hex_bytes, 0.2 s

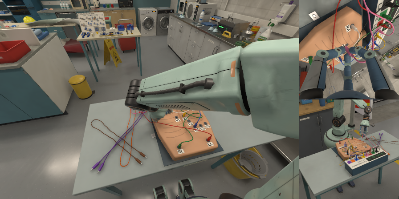R 68 423 331, 38 82 42, 49 -57 66, 12, tips 0 -20 147, 12 2 146, -10 0 145. Base. Head -13 46. Camera 587, 0 72 70, 100 0 0

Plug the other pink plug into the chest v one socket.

7988C98CC6937DC816FF0800800800800800800800800800800800800800800
